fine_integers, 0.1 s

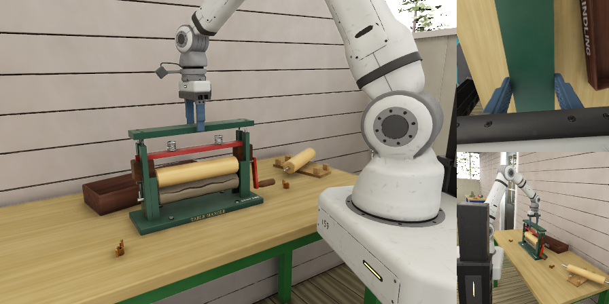R 402 -370 254, 1 0 -100, 35 -94 0, 57. Base. Camera 449 494 390, -15 -96 -24, -99 16 -2
40244,-36971,25361,30900,5587,108,5698,0,0,0

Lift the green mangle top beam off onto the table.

40169,-36793,28541,30893,5590,117,4700,1,0,3
